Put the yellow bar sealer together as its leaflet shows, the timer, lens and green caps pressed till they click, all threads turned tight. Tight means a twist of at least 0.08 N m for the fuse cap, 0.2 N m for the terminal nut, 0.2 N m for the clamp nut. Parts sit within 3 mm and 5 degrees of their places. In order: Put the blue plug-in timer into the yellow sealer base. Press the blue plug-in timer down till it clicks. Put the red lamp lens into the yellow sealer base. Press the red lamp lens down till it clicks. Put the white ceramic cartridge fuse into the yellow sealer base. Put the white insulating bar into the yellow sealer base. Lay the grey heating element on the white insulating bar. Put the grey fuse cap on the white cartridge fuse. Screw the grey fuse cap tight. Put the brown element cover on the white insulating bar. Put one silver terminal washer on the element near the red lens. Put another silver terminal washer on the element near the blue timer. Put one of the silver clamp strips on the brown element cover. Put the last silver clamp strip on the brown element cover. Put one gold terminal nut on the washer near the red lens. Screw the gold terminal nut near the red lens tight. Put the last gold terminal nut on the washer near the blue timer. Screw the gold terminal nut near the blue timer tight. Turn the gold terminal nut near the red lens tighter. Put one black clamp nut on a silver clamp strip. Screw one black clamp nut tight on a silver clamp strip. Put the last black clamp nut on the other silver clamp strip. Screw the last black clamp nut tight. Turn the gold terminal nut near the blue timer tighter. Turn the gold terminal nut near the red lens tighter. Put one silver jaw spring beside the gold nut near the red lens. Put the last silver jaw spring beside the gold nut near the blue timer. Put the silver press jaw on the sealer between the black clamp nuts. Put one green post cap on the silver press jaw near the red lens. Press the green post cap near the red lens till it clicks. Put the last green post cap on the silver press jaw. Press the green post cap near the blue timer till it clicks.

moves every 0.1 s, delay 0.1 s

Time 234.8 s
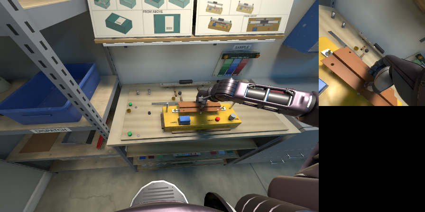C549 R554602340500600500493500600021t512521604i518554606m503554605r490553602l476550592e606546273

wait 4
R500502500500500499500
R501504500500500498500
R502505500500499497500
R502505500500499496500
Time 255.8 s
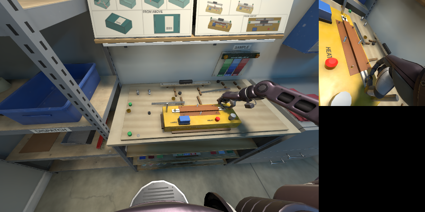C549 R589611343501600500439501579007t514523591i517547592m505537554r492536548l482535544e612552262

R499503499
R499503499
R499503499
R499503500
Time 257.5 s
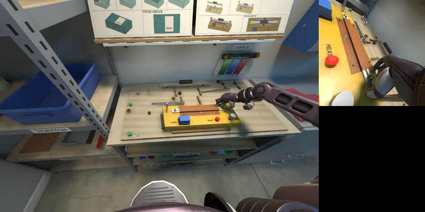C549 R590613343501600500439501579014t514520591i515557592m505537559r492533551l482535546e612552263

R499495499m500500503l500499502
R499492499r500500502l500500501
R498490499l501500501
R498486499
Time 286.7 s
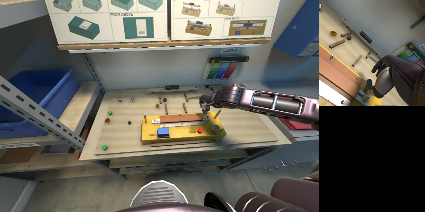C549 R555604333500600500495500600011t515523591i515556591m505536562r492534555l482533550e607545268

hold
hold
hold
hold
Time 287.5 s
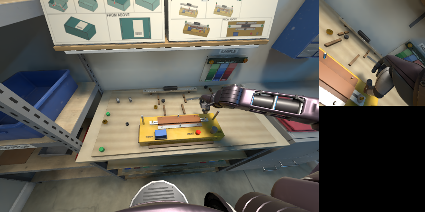C549 R556604333500600500495500600011t515523591i515556591m505536562r492534555l482533550e609545268

hold
hold
R503502508t500498500i500502500
R507505518500499500500
R512509532500498500500
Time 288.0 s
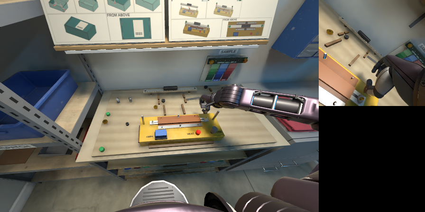C549 R557604335500600500495500600012t515522591i514557591m505536562r492534555l482533550e608545270

R516511541500498500500
R518512546500498500500
R519512548501498500500
R519513548501497500500e481500527
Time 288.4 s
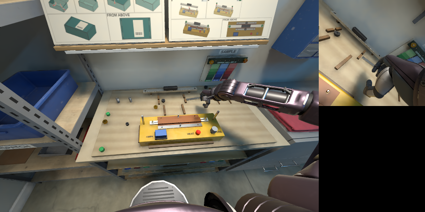C549 R564609351500600499492501600014t515521591i514558591m505536562r492534555l482533550e604546277

R519513548
R518512547501498499500
R517512545501498499500
R515510538501498500500
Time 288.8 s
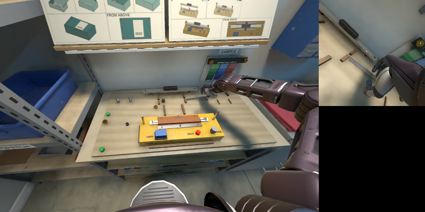C549 R571614370500600500489500599014t515521591i514558591m505536562r492534555l482533550e595548289

R511507527
R506503514
hold
hold
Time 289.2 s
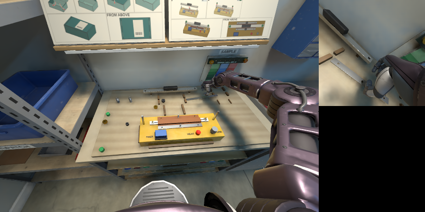C549 R576617379500600500488500599014t515521591i514558591m505536562r492534555l482533550e590553293

R499500499
hold
hold
hold
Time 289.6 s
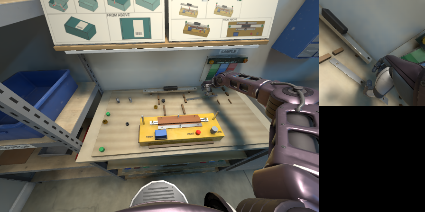C549 R576617380500600500488500599014t515521591i514558591m505536562r492534555l482533550e589553294

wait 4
R499498498
hold
hold
hold
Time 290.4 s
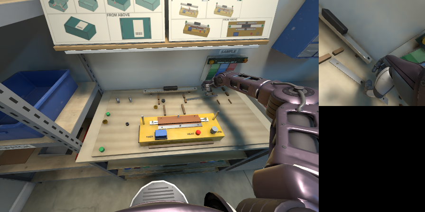C549 R576617379500600500488500599014t515521591i514558591m505536562r492534555l482533550e590553293

R495506498500498500500
R490514496500497500500
R487521495500496500500
R487522495500496500500
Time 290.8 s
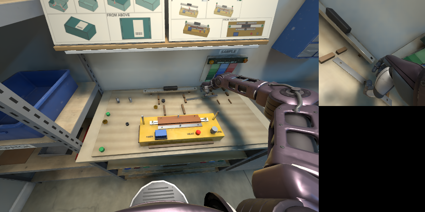C549 R573622379500600500484500599014t515521591i514558591m505536562r492534555l482533550e589555294

R492518497
R496515498
R499510499
R499508498
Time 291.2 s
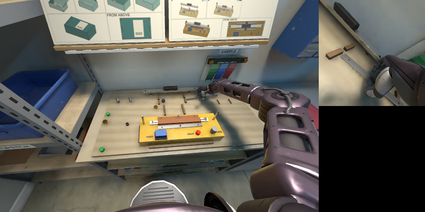C549 R571628378500600500482500598014t515521591i514558591m505536562r492534555l482533550e588559295

R499503499
hold
hold
hold
R499499499500500499500t500505500i500495500
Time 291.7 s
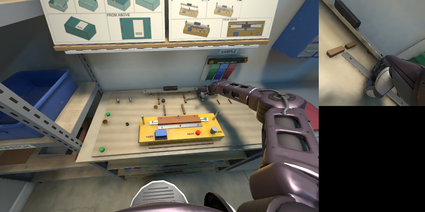C549 R571630378500600500482500598014t515521591i514558591m505536562r492534555l482533550e587559295

hold
Ri500495500
Ri501495500
Rt500501500i501495500
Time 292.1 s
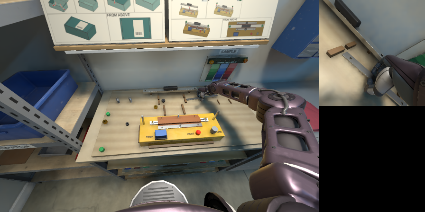C549 R571630378501600500482500598007t515526591i515552592m505536562r492534555l482533550e587559295

Rt500499500i501497500
Rt500500499i500499499
Rt500502498i500498498m500500498r500500498l500500498
R499499499t500503498m500500497
Rt500505498i500496498r500500498l501500498
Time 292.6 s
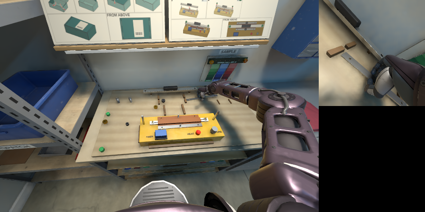C549 R571629378501600500482500598006t515525590i515550591m505537560r492534554l482533548e587559295

Rm500500497r499500498l501501498
Ri501496499m500500497r499500498
Rr500500498l500500498
R499497498m500500497r500500498l500500498
R499494498r500500498
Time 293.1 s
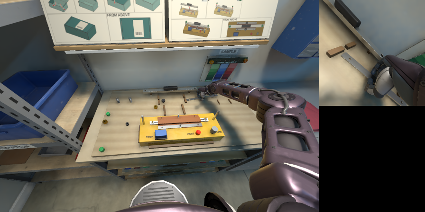C549 R571629378501600500482500598005t515526590i515550591m505537557r492534551l482533546e587559295

R499489499e501491501
R498484499
R495478496t501505498i500495498m500501499r500501498l500501499
R491472490499501500500
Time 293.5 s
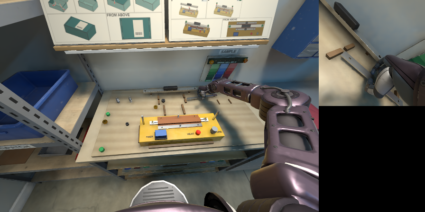C549 R571625378501600500482500598005t514526590i516550592m505537555r492534550l482533545e588555294

R483471480499502500500
R472477469500503500500
R464484460500503500500
R460487456500503500500
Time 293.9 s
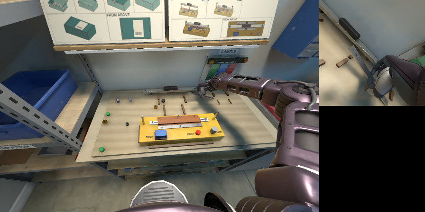C549 R563616370501600500485500599002t515528589i516547591m505538554r492535548l482534544e594546289

R460489455500503500500t500502500i501498500
R460490456500503500500t499502502i500498502m500499509r500499507l500498506
R473494471i500497502
R488497487499501500500t499503502
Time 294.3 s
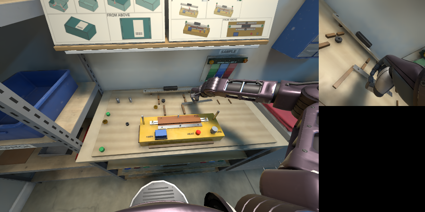C549 R548611353501600500489500599000t515531590i516544591m506536558r492534551l482533546e597545286

Rt500504501i500498500
Rt500505500
R499499500500500500500t500493499i499510499
R499496500t499487500i498515499
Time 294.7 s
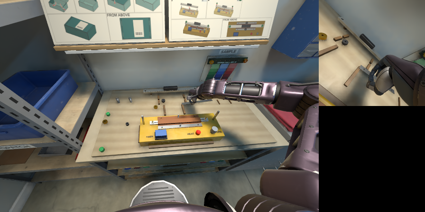C549 R547611352501600500490500599000t514534591i516544593m506536563r492534555l482532550e597544286

R500492500t500487500
R503489502
R506491505500499500500
R513498511500497500500
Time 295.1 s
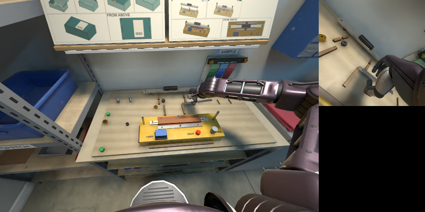C549 R548608353501600500490500599014t514521591i514558592m505537563r492534555l482532550e597543285

R520506518500496500500
R526515524500495500500t500500499
R528520525500495500500
R524519521501496500500
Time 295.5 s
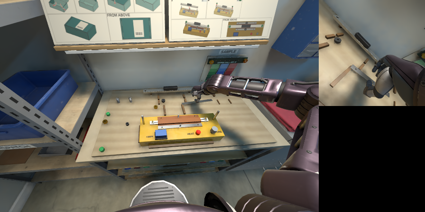C549 R556612360500600499484501599014t514521591i514558592m505537563r492534555l482532550e597546286

R516513515
R508506508501499500500
hold
hold
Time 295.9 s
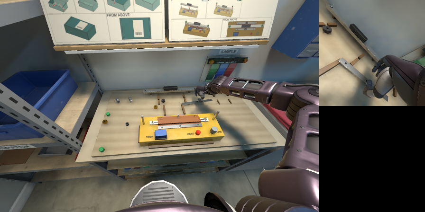C549 R562617366500600500481500598014t514521590i514558592m505537563r492534555l482532550e596548287

hold
hold
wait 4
R502506502500499500500e497500503
R504514504
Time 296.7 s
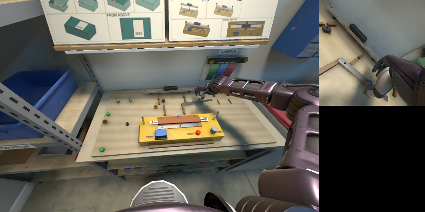C549 R562617366500600500481500598014t514521590i514558592m505537563r492534555l482532550e596548288

R505520506500498500500
R504522506
R503519504
R500515501
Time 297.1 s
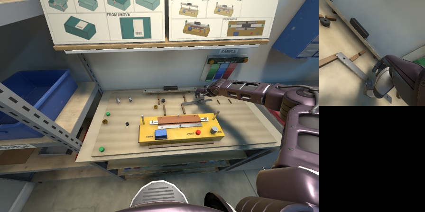C549 R564624368500600500479500598014t514521590i514558592m505537563r492534555l482532550e593552290

R499510499
R499507499500500499500
hold
hold
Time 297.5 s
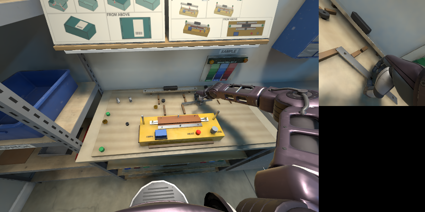C549 R565629368500600500479500598014t514521590i514558592m505537563r492534555l482532550e592554291

hold
Rt500505500i500495500
hold
hold
Ri500495500
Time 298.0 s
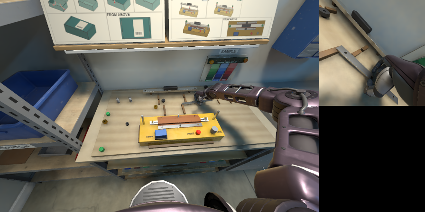C549 R565629368501600500479500598009t514525590i515554592m505537563r492534555l482532550e592553291

Ri500495500
Rt500501500i501495500
Rt500502501i500500499
Rt500500499i500498499m500500499
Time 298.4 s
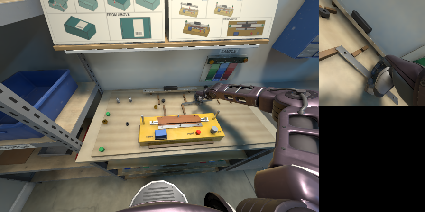C549 R565629368501600500479500598006t514526590i515550592m505537563r492534555l482532550e593553291

R499500499500500501500t501503498i501496498m500500497r500500498l501501498
R499500499
Rm500500497r500500498
Rt500504499i500496499m500500497r500500498l500500498
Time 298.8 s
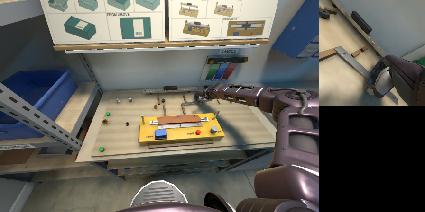C549 R565629368500600500479500598005t515525590i516550591m506537560r492534553l482533548e593554291

Rr500500498
R499498499m500500497r500500498l500500498
R499496499
R499491499t501504498m500500497r500500498l500501498
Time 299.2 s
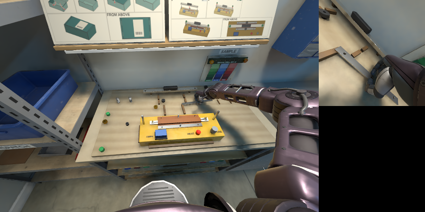C549 R565628368500600499479500598005t514525591i515550592m506537557r492534551l482533546e593553291

R499487498t501506498i501495498r500500498
R497481497
R495475495
R488473488501501499500m500501499r500501499
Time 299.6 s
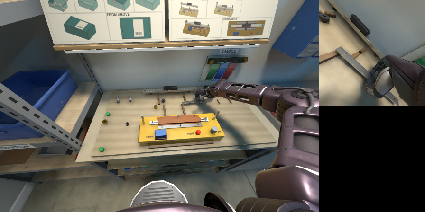C549 R564623368500600500479500598005t515526591i515550592m506537555r492534549l482534544e594550289

R480476479501502499500e509484490
R471482470500504500500e507487492
R465486465499504500500
R463488462499504500500
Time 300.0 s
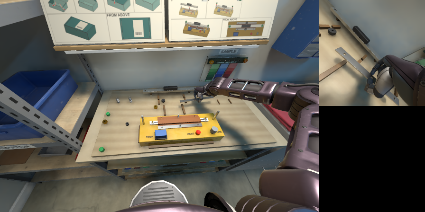C549 R556615359500600500482500598006t515526591i515550593m506538554r492535549l482534544e597546286

R463488462500504500500
R463489461500505500500
R462489461500505500500
R462489462500504500500e490495510
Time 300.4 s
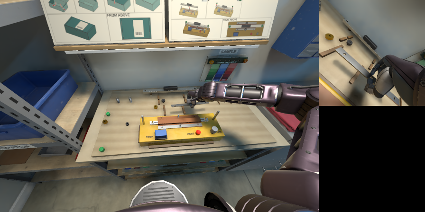C549 R541611345501600501488500599006t515526591i515550593m506538554r492535549l482534544e597545286

R463490463499504500500e485493514
R467491467499503500500
R474493474499503500500
R483495483
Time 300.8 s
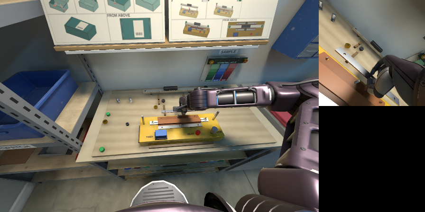C549 R528607332501600500493500600006t515526591i515550593m506538554r492535549l482534544e592543291

R492497491500501500500
R497499497
hold
hold
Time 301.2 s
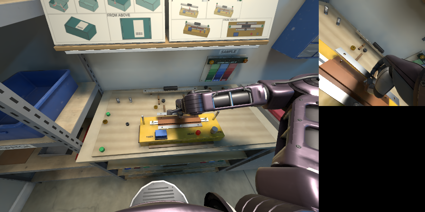C549 R525606329501600500495500600006t515526591i515550593m506538554r492535549l482534544e590543293

hold
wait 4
R499500499500500499500
R499501499500499497500
R499502500500499497500e495496503
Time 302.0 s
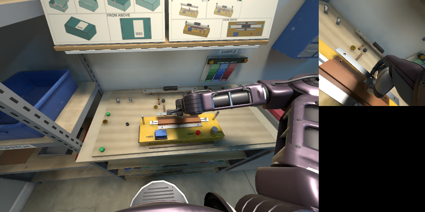C549 R525607329502600500494500600006t515526591i515550593m506538554r492535549l482534544e590543293

R499502500500499497500e495493503
R499502500501500497500e493492504
R499502499501500496500e492493505
R499502499500499496500e493495504
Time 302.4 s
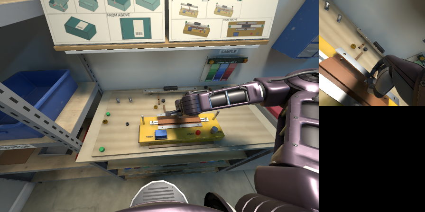C549 R525608329506600501494499600006t515526591i515550593m506538554r492535549l482534544e587540295

R500502499500499497500
R499502499500499497500
R499502500500500497500
hold
